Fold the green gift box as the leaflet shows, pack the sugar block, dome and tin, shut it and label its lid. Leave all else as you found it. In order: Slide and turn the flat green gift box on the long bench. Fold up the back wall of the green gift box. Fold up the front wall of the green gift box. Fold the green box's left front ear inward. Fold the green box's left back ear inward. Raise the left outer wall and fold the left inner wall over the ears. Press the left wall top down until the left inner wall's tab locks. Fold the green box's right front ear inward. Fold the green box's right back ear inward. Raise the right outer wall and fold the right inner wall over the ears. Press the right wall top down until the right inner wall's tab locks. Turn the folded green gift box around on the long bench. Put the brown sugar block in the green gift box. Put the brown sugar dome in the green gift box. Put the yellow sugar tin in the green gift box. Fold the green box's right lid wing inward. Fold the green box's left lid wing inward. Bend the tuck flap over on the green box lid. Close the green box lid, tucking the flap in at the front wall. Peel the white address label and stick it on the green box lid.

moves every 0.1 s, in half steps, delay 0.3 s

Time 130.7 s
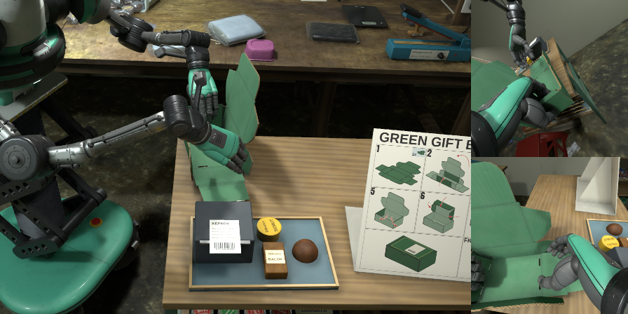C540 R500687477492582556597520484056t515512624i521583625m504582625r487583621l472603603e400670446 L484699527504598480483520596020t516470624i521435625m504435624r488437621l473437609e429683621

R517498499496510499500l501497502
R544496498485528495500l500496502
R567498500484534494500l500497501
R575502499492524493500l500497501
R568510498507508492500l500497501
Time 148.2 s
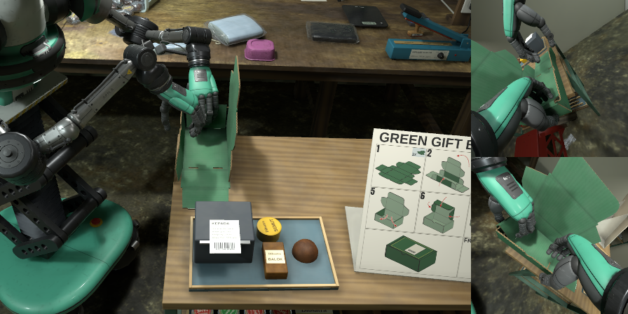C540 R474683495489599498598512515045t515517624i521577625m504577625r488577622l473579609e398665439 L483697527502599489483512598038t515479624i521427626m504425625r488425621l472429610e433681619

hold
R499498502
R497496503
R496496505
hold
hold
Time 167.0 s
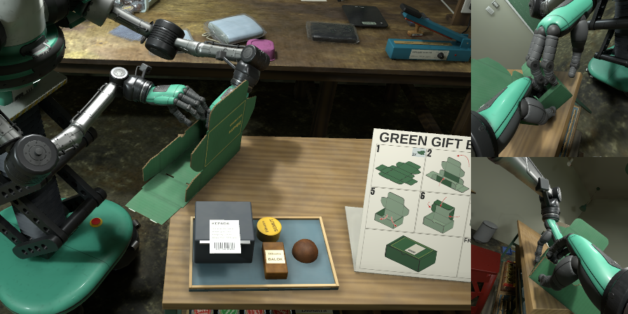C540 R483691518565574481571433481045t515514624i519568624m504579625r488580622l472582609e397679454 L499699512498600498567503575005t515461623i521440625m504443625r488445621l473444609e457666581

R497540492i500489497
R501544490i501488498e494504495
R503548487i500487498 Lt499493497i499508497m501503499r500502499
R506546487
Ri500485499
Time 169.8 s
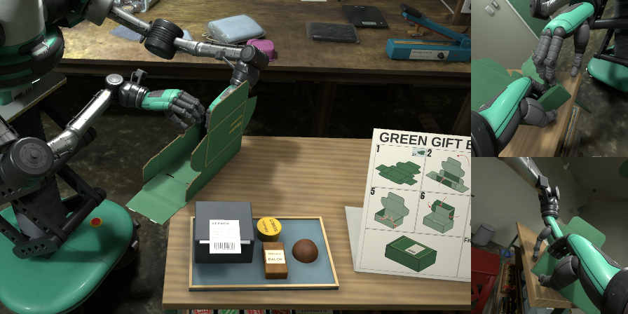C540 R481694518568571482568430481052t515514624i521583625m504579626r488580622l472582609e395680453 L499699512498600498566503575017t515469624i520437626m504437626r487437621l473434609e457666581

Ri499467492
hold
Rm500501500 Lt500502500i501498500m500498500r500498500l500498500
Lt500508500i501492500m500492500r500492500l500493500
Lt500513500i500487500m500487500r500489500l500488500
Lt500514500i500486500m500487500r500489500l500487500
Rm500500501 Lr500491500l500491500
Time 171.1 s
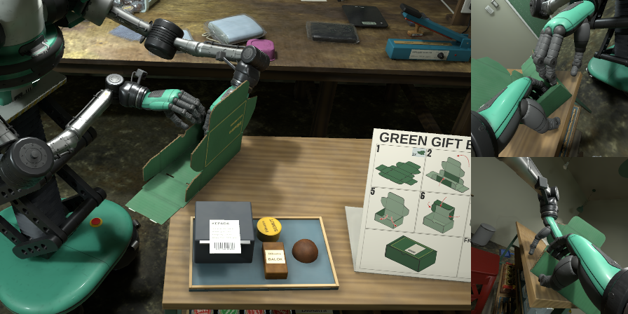C540 R481694517568571482568430480052t515514624i522582625m504580626r488580622l472582609e395680453 L499699512498600498567503575050t515486624i521421626m504421626r487421622l473418609e458666580

L506458500500494503500
L504454501498488506500
L502450510497476513500
L500446518496466517500
L502454525496460520500
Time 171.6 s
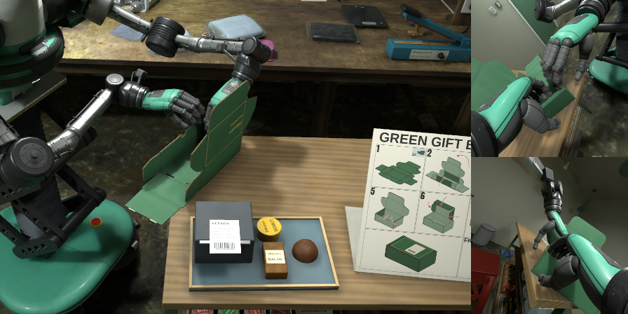C540 R481694518568571482568430481052t515514624i520583625m504580626r488580622l472582609e395680453 L500692512497600498564504576050t515486624i521421626m504421626r487420622l473418609e458664580

L509468526496460520500
L522498530496462523500
L533524532496462526500
L546548535496462526500
Ri500466492 L553558533495462524500
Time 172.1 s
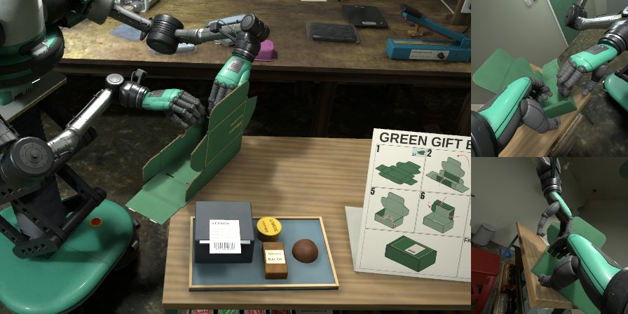C540 R481694518568571482569430481052t515514624i520583625m504580626r488580622l472582609e395680453 L499680518484598490536515592050t515486624i521420626m504421626r487420622l473418609e457666588

L553556525495464524500
L547548509495464524500
Ri500467492 L547538485496464526500
L550530464496462526500
L552522450495462524500
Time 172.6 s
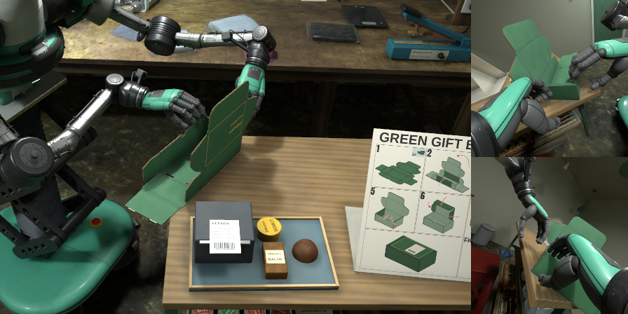C540 R481694518568571482569430481052t515514624i520583625m504580626r488580622l472582609e395680453 L510691525467592477499524597050t515486624i521420626m504421626r487420622l473418609e455670592

L546520444496464523500
L529512451497468521500
Ri500467492 L509508460499476523500
L493504468499482523500
L485502468499488523500
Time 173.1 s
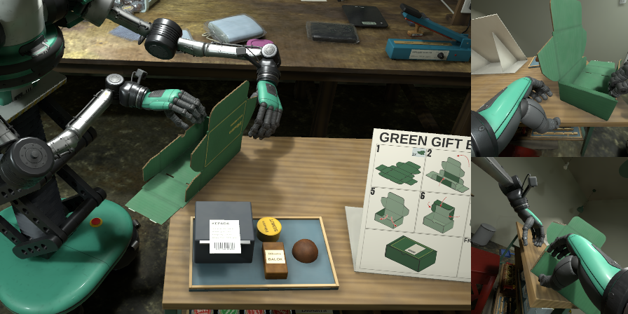C540 R481694517568571482568430481052t515514624i521583625m504580626r488580622l472582609e395680453 L520697514457581461463523590050t515486624i521420626m504421626r487420622l473418609e457668584

L478498470500490524500
L475494471502490523500
L485496481501494514500
L495500493
hold
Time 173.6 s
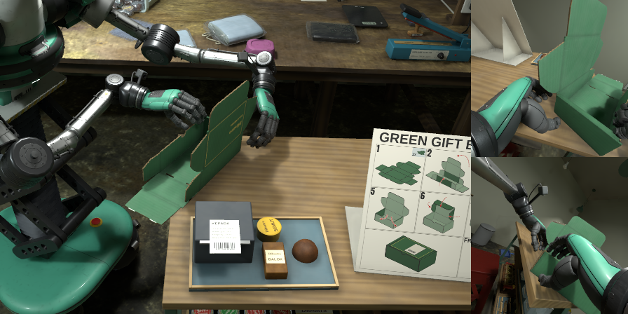C540 R481694517568571482568430480052t515514624i522582625m504580626r488580622l472582609e395680453 L516696506447571454447514583050t515486624i521420626m504421626r487420622l473418609e455671582

hold
L502502501
L497504503
Ri498467492 L495504506
L493504508
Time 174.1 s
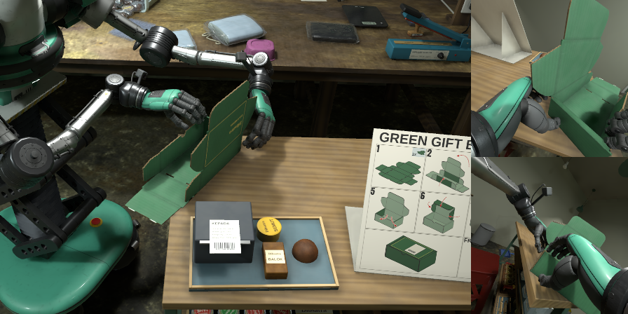C540 R481694517568571482568430480052t515514624i522582625m504580626r488580622l472582609e395680453 L513695504445569453445512583050t515486624i521420626m504421626r487420622l473418609e453673582

L493504508
L496504505
L499504502e498500511
hold
Li500502500
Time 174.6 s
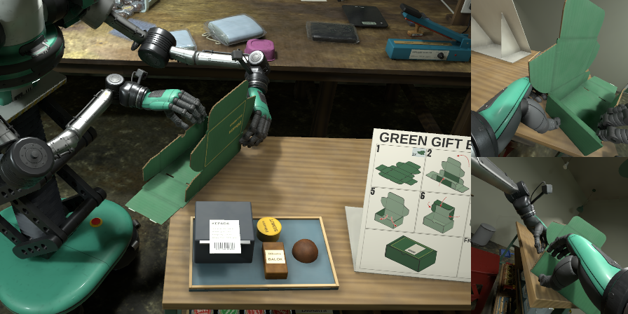C540 R481694517568571482568430480052t515514624i521583625m504580626r488580622l472582609e395680453 L511695506445569453445512582051t515486624i521420626m504421626r487420622l473418609e451676585

hold
Li500503499
hold
Li500503500
hold
L506504500t500497500i500501500m500503500r500503500l500504500
L518504492t500491500m500506500r500505500l500506500
L533504486t500495500i500501500r500505500l500506500
L543508503499506486500t500496500i500499500m500506500r500505500l500506500
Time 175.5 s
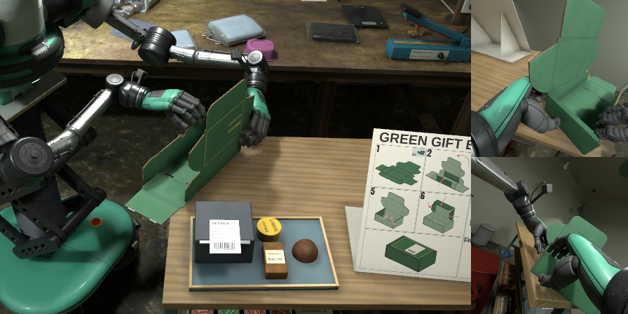C540 R481694517568571482568430480052t515514624i521582625m504580626r488580622l472582609e395680453 L511695506445569453445512582051t515486624i521419625m504421626r487420622l473419609e451676586

L543512530499512470500t500497500i500499500r500505500
L536510547500520463500m500503500r500504500
L524506552502526464500t500500499i500501500
L498498551503532469500t500496499i500504500m500502499
L473492556507534474500t500499500i500502500m499500500
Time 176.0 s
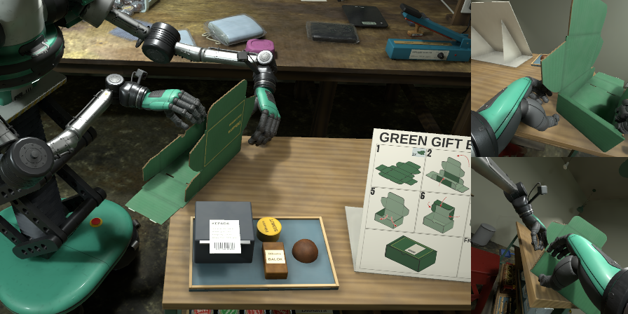C540 R481694517568571482568430480052t515514624i521583625m504580626r488580622l472582609e395680453 L518696509452576456452519586039t515478624i521419625m504430626r487429622l473428609e455670582

L458486551507538477500t500498501i500506500
L456482541507538477500t500500501
L457472519504538477500i500505500
L460462497504538477500i500505500
L457452476507540477500t500498500i500501500m501501500
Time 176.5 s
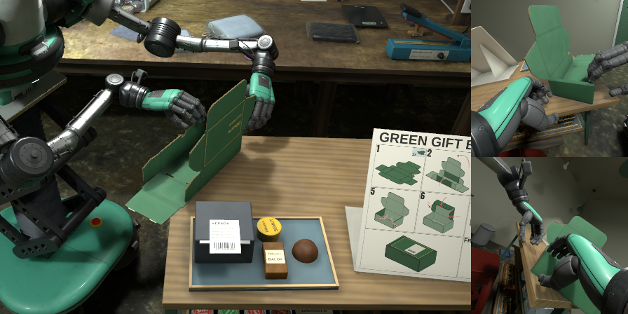C540 R481694517568571482568430480052t515514624i521583625m504580626r488580622l472582609e395680453 L514694523463589472486525596034t515476624i521424625m504431625r487430622l473428609e455669589

L456450465507538477500t500499500i500503500m501500500
L460458460504538477500t500500499
L469474462504538477500t500501500
L485500463506538478500
L499528462507538480500
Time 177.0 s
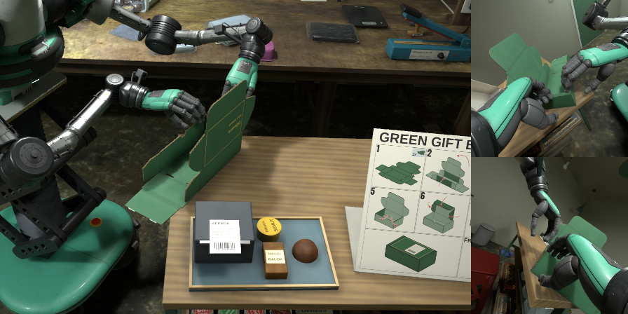C540 R481694517568571482568430480052t515514624i521583625m504580626r488580622l472582609e395680453 L502683521478597487524519595030t515475625i521430625m504431626r487430622l473428609e456668591

L506546466506538481500
L508552475504534483500
L508554488502522489500
L507552495501508496500
L506550500
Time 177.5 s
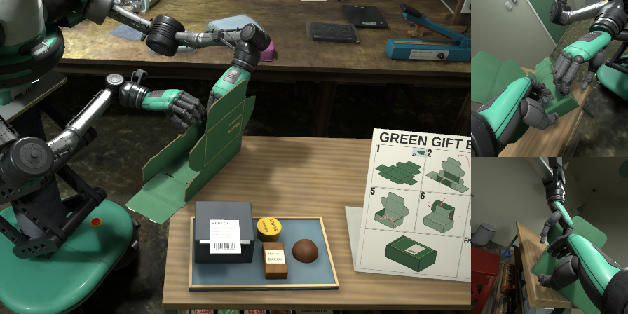C540 R481694517568571482568430480052t515514624i521583625m504580626r488580622l472582609e395680453 L499687512495600496557506582030t515476625i521431625m504431626r487430622l473428609e458664582

L506546500
L504530498
L504514498
hold
hold
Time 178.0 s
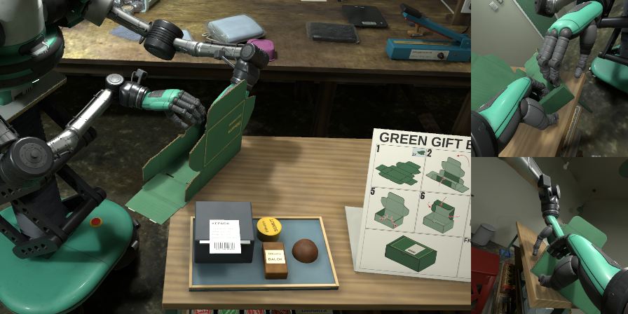C540 R481694517568571482568430480052t515514624i521583625m504580626r488580622l472582609e395680453 L500699511498600497563503578030t515476625i521431625m504431626r487430622l473428609e457667580

Lt500497500i500502500m500503500r500503500l500503500
Lt500494500i500504500m500506500r500505500l500505500
Li500505500r500505500l500505500
Lt500495500i500505500m500506500r500505500l500505500
Lt500495500i500505500m500506500r500505500l500505500
Lt500495500i500505500m500506500r500505500l500505500
Lt500495500i500505500m500506500r500505500l500505500
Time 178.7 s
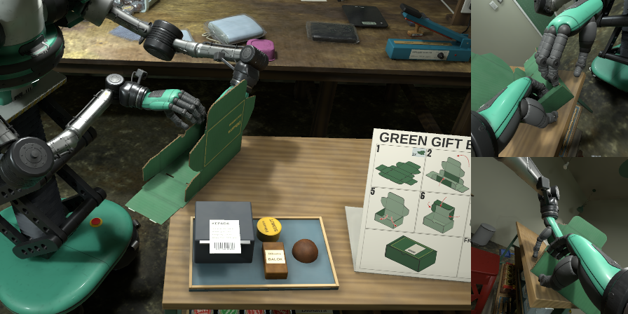C540 R481694517568571482568430480052t515514624i521583625m504580626r488580622l472582609e395680453 L500699511498600497563503578021t515471625i521435625m504436626r487434622l473432609e457667580

Lt500495500i500505500m500506500r500505500l500505500
Lt500495500i500505500m500501500r500505500l500505500
Lt501487495i500507497m500504497r500506500l500506500
Lt503473488i499513494m500508495
Lt505464480i499518491m500511494
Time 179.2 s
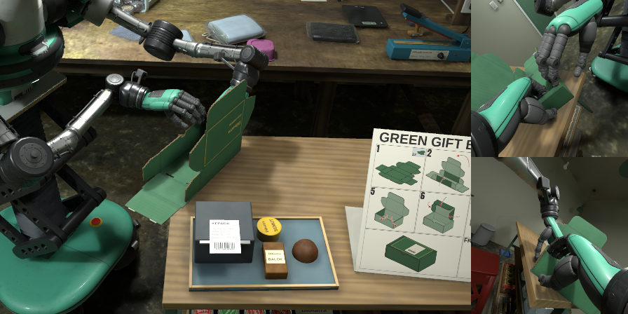C540 R481694517568571482568430480052t515514624i521583625m504580626r488580622l472582609e395680453 L500699511498600497563503578008t515465625i521441626m504443626r487442622l473440609e457667580

Lr501506497
Lt504466482i499519492m501511495r501507497l500501500
hold
hold
hold
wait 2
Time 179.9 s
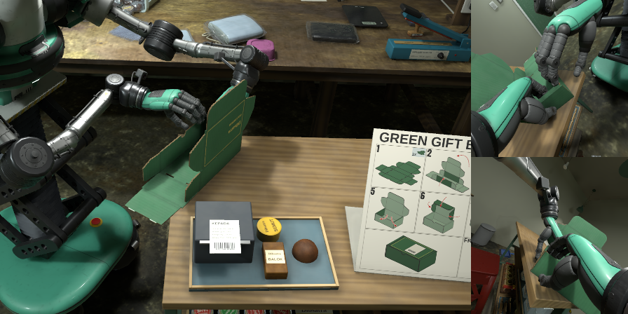C540 R481694517568571482568430480052t515514624i521583625m504580626r488580622l472582609e395680453 L500699511498600497563503578003t516462624i522443625m505445625r487447622l472447609e457667580

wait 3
L504504498
L504508498
L504510498
L503512500
L503514500
L504516498
hold
hold
Lr502507497
hold
hold
Lt502472487i498515494m500508497r500505497
L503516500t501476490i499512495m500506498r500505498
Lt500480492i499510496m500505498r500504498
Lt500482493i500509496m500504498
Lt500484494i499508497
L506516500t500485495i500507498m500503499
Lt500486495i500506498r501503499
Lt499487496
hold
Lt499488496i499506498m500503499
R505536494 Lt500484495i499507498
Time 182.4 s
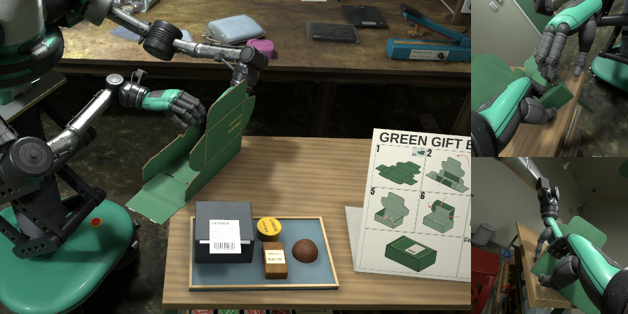C540 R481694517568571482569430480052t515514624i521583625m504580626r488580622l472582609e395680453 L500699511498600497563503578005t515464624i521444625m504445625r488447622l472447609e457667580

R508524494 L506512500t502473488i499513495m500506497r501505498
R512510495499502513500 L506508500t503464482i499518492m501509496r501506497
R514498496 L506506500
R510492498501502511500 L503502500t503465482i499519492m501510496l500501500
R506496500501502508500i499476493 L503502500i499519491m500510495
Ri499483495
Ri499489497
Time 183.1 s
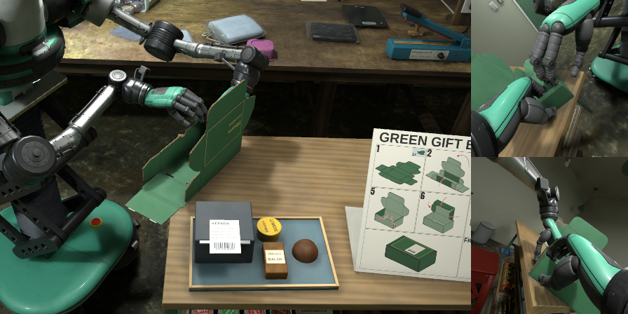C540 R483692517565573481570432480047t515514624i521571624m504580626r488580622l472582609e396679454 L500699511498600497563504578003t516462624i521443625m505445625r488447622l472447609e457667580

Ri500493498
R498514499i500495499
R498518499i500498500
R498524499i501500500
R498528496i501502500e498500496
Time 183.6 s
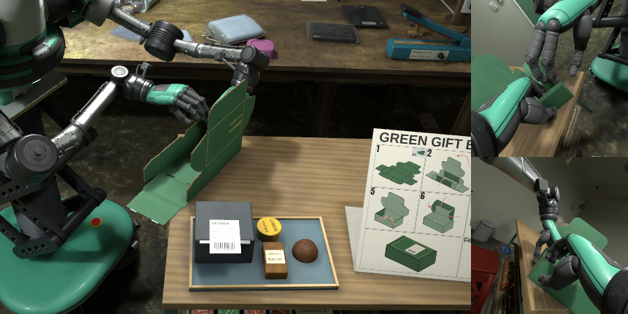C540 R484691517564574480571433479043t515514624i520565623m504580626r488580622l472582609e397679454 L500699511498600497563504578003t516462624i520444625m504445625r488447621l472448609e457667580

R500532494i501502501
R504536493i500501501
R504538493i500500501
R502538491
R505534491
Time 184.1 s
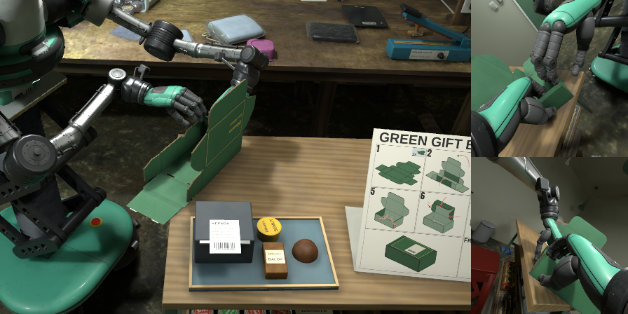C540 R482693517565573481570432479049t515514624i521576625m504580626r488580622l472582609e397679454 L500699511498600497563503578003t516462624i520444625m504445625r488447621l472448609e457667580

hold
Ri500488500
Ri500486500
Ri500484499
Ri500483499
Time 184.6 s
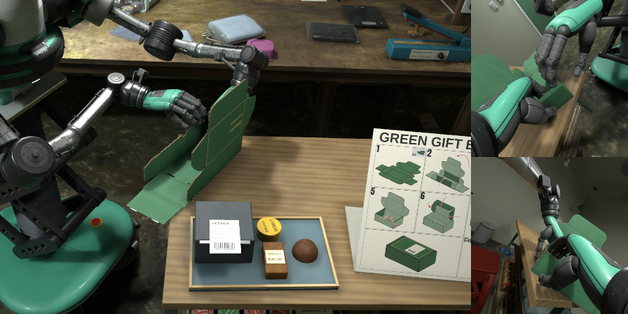C540 R481695517566572481569431480054t515514624i521586625m504580626r488580622l472582609e396680454 L500699511498600497563503578003t515462624i520444625m504445625r488447621l472448609e457667580

Ri500482499
Ri500481499
Ri500480499 Lt501468484i500517493m500509496r501505497
Ri500479498 Lt500474488i501513494m500507497r500504498
Ri500477498 Lt499478491i501511496m501506498
Ri500477498 Lt499481493i500510497m501505498r500503499
Ri500476497 Lt499483494i499508497m501504498
Ri500475497 Lt499485494
Ri500474496 Lt499486495i500507498
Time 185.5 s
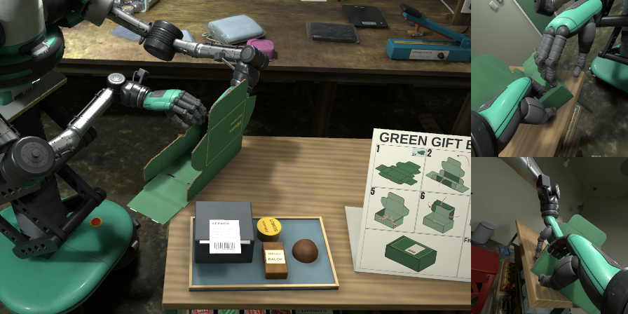C540 R482695517566572481569431479053t515514624i521585625m504580626r488580622l472582609e396680454 L500699511498600497563503578004t515463624i521443625m504445626r487447621l472448609e457667580

Ri499473496 Lt498486495i500506498m500503499
Ri499473496 Lt498487496
Ri499472496 Lr501502499
Ri499472495
R505526497i499471495 Lt499491497i500504498m500502499r500502499
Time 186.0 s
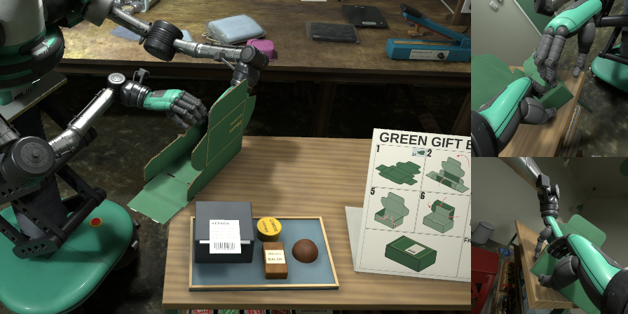C540 R482694517567572481569431479053t515514624i522584625m504580626r488580622l472582609e396680454 L500699511498600497563503578005t515464624i521443625m504445626r487447621l472448609e457667580

R507514498i499471495 Lt500497499i500501500m500501500r500501500
R506500500i499470494 Lt500501500i500499500m500499500r499500500l500499500
R506490502 Lt500501500i500499500r500499500l500498500
R502484504 Lt499502500i500498500m500498500r500498500l500497500
R500490503i499481495 Lt499502500i500498500m500497500r500497500l500497500
Ri499489497 Lt500505500i500495500m500492500r500495500l500494500
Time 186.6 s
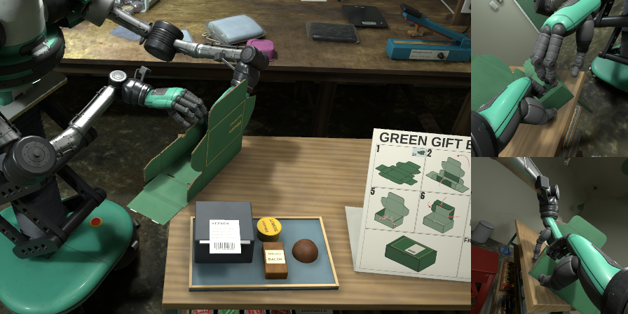C540 R483693517565573480570432479049t515514624i521575625m504580626r488580622l472582609e396680454 L500699511498600497563503578007t516465625i521442625m504444626r487447622l472447609e457667580

Ri500497499 Lt500506500i500492500m500491500r500491500l500490500
Ri500501500 Lt500504500i500495500m500494500r500491500l500492500
Ri500505501 Li500498500l500492500
Ri500507501
Ri500508502
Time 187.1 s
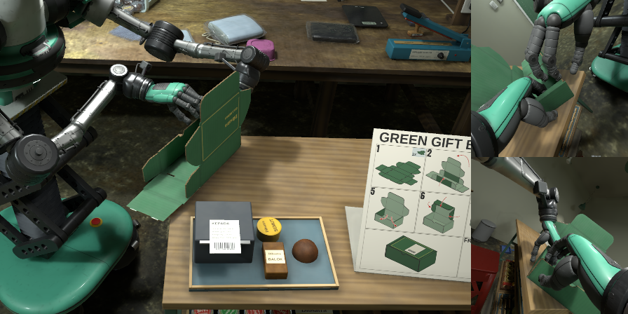C540 R483690517564575480572433479041t515514624i520561623m504580626r488580622l472582609e397679454 L500699511498600497562503578021t515471625i521435625m504435626r487438622l473438609e457667580

Ri500510502
Ri500509501 Li500501500
Ri501507500
L499500502
Ri500502500 L496498502
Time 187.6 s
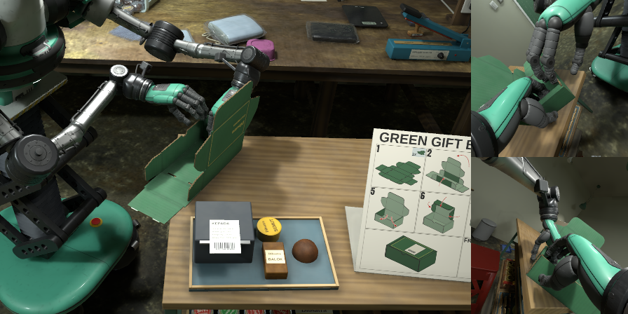C540 R483691517563575480572434479048t515514624i520574625m504580626r488580622l472582609e397679454 L500699511498600497563503578023t515472625i521434626m504434626r487434622l473432609e457667580

Lm500500499
hold
Lt500499499i500502499
hold
Lt500498499
hold
R504502501 Li500501500r500502500l500502500
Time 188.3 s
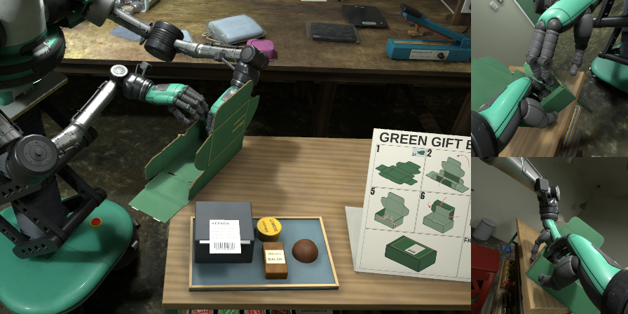C540 R483691517563575480572434479051t515514624i521579625m504580626r488580622l472582609e397679454 L500699511498600497563503578024t515473625i521435625m504434625r487434622l473432609e457668581

R509506502 Lt501494499i500502500m500501500r500505500l500505500
R511508502500498500500 Lt501490498i500504499m500502500
R510510504
R504510501e504496498 Lt500495499i500505499r500502500l500502500
R500514500 Lt500499500i500502500m500501500l500502500
R498516499 Lt500501500
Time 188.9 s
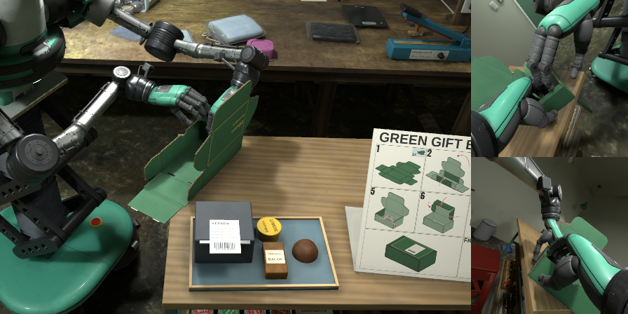C540 R485692517563575481572434480051t515514624i521579625m504580626r488580622l472582609e397679455 L500699511498600497562503578018t515468624i521436625m504436625r487439622l472436609e457668581

R496518499i500498500 Lr500501500
R497520497i500496500 Lt500501500r500501500l500501500
R498522496i500493501
Ri500490501
Ri500488500 Li500501500
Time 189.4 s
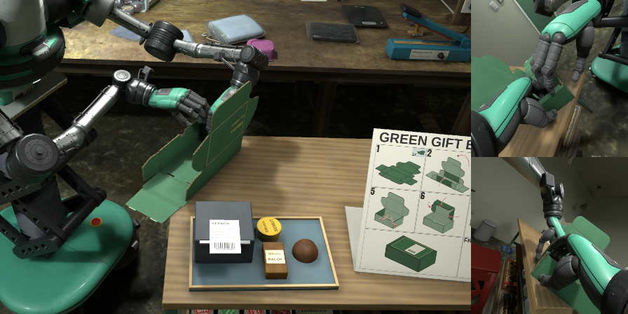C540 R485694518564574481572433480054t515514624i521585625m504580626r488580622l472582609e397679455 L500699511498600497563503578017t515468624i521437625m504437625r487441622l473439609e457668581

Ri500485500 Li499500500
Ri499483500
R503516497i499482499
Ri499481499 Li501500500
Ri499480499 Lt500502501i501499500m500498500r500493500l500493500
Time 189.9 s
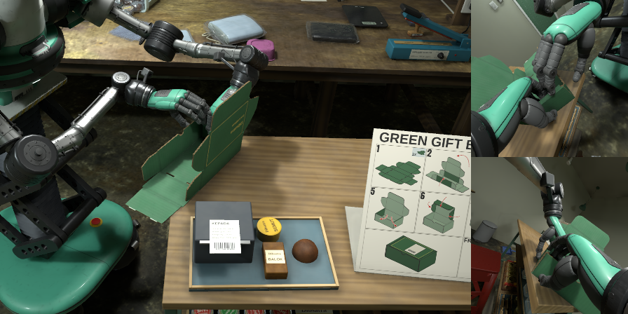C540 R484695518565574481571432480055t515514624i522587625m504580626r488580622l472582609e397680455 L499699511498600497563503578017t515469624i521437625m504437625r487441622l472439609e457668581

Ri499479498
Ri499478498 Lt500500501i500501500m500500501r500502500l500502500
Ri499478498 Lt500501500i500499500m500499500r500498500l500498500
Ri499477498
Ri499476497
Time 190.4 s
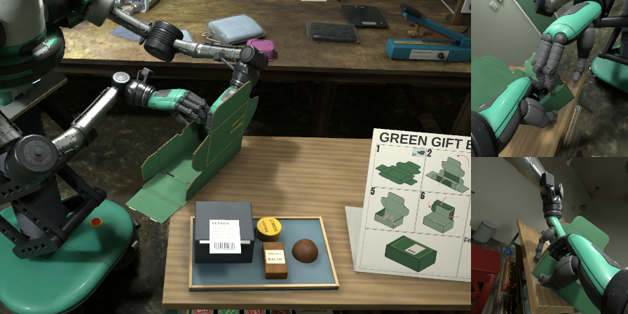C540 R484695518565573481571432480054t515514624i521585625m504580626r488580622l472582609e397680455 L499699511498600497563503578021t515471624i521435625m504435625r487435622l472434609e457668581

Rt502514500 Lt500501500
Rt501520500
Rt502521499
Rt502521497
Rt502517497
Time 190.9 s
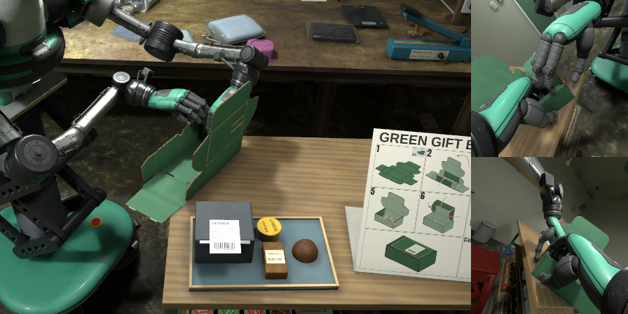C540 R485694518565573481570432480046t516521624i521584625m504580626r488580622l472582609e397679455 L500699511498600497563503578022t515471624i521434625m504434625r487434622l472432609e457668581

Rt502513497
Rt502516495
Rt501517492
Rt501516492
Rt499511494
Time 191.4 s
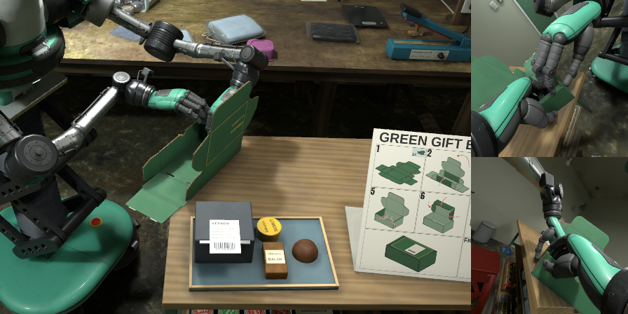C540 R485694518565573481570432480019t519548621i521584625m504580626r488580622l472582609e397679455 L500699511498600497563503578022t515471624i521434625m504434625r487434622l472432609e457668581

Rt497507495
Rt496502497
hold
Lt500495500i500505500m500504500r500506500l500505500
L503502503
Lt500495500i500501500m500504500r500506500l500505500
L505502504t500495500r500506500l500505500
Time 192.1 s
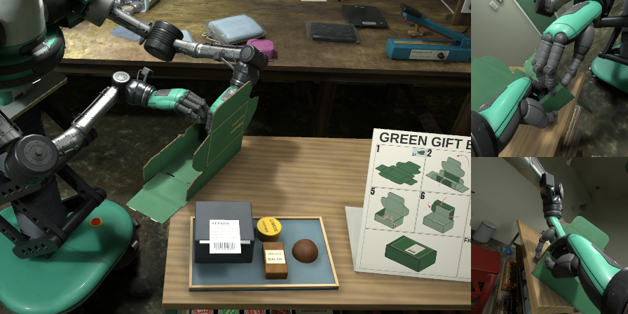C540 R484695518565574481571432480015t518552618i520585625m504580626r488580622l472582609e397680455 L500699511498600497563503578022t515471624i521434625m504435625r487434622l472432609e457668581

L505502504t501488496i499510497m500503499r500504500
L505502504t503475489i499518494m500507497r501505498
Rt496495504 Lt505465482i499524491m500511495r501506497
Rt495495504 Lt504467483i499522491r501507497
R501522493t495495504 Lr501504498l500501500
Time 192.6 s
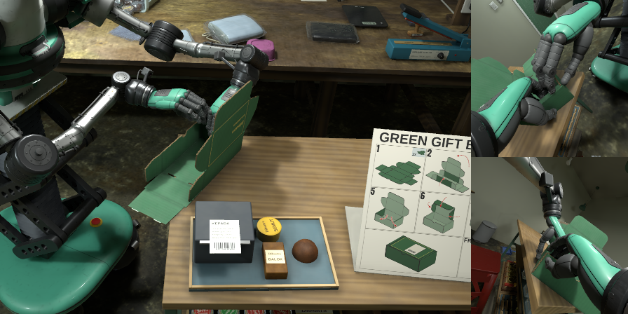C540 R484695518565573481571432480015t518552618i521585625m504580626r488580622l472582609e397680455 L500699512498600497563504578014t515465624i521436626m504438625r487441623l472440609e457668581

R500526494 Lt504472485i499519492r501504499l500502500
R500530494t499502499
R500532494t500502498
R498534493
R498536493
